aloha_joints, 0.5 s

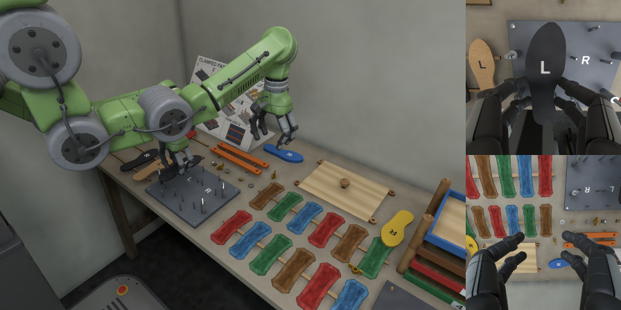R joints 16 3 73 37 120 148 14, 539 -330 240, 0 0 -100, 0 100 0, 58, tips 18 -37 147, 18 37 147, -18 37 147, -18 -37 147. L joints -41 -12 53 61 133 129 -96, 390 -69 90, 0 1 -100, -1 -100 -1, 42, tips 18 29 146, 18 -30 146, -18 -26 145, -18 25 145. Torso joints 795. Base. Camera -69 -735 709, 60 55 -59, 67 -75 -1
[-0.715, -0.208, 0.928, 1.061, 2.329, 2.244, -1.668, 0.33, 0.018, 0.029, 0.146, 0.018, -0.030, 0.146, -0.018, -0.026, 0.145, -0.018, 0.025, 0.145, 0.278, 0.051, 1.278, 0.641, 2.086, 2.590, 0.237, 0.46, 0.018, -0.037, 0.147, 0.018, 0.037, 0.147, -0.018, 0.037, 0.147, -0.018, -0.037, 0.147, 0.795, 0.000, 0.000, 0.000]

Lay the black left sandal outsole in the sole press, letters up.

[-0.716, -0.184, 0.852, 1.060, 2.392, 2.152, -1.607, 0.22, 0.018, 0.019, 0.143, 0.018, -0.015, 0.142, -0.018, -0.015, 0.143, -0.018, 0.015, 0.143, 0.279, 0.050, 1.279, 0.641, 2.087, 2.590, 0.236, 0.46, 0.018, -0.037, 0.147, 0.018, 0.037, 0.146, -0.018, 0.037, 0.146, -0.018, -0.037, 0.146, 0.795, 0.000, 0.000, 0.000]
